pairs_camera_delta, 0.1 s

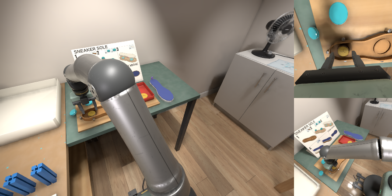R -311 63 701, 0 75 66, 90 -29 33, 55. Camera 572, 0 -75 -66

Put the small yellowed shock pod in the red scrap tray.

position x=+1 y=+2 z=+2 rotation rx=+0.0 ry=+0.0 rz=+0.1
